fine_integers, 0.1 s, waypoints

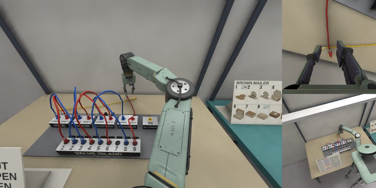R 842 106 114, 8 3 -100, -33 95 0, 40. Base. Camera 244 3 516, 82 2 -57, 3 -100 0
84207,10642,11367,-5047,30130,257,3970,0,0,0

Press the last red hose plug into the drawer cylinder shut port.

87548,12644,9067,-6928,28825,678,3971,20,45,0
